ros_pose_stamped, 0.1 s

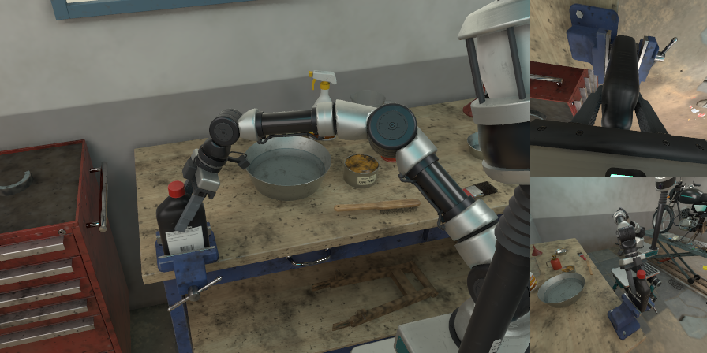R 469 574 1108, 0 50 -87, -100 0 0, 57. Camera -460 571 1906, 78 -18 -60, -24 -97 -2
pose: {position: {x: 0.4693, y: 0.5737, z: 1.1076}, orientation: {x: -0.682, y: 0.684, z: 0.181, w: 0.183}}
gripper: {position: 0.0574}

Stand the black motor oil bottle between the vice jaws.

pose: {position: {x: 0.4682, y: 0.5727, z: 1.0916}, orientation: {x: -0.682, y: 0.684, z: 0.182, w: 0.184}}
gripper: {position: 0.0472}
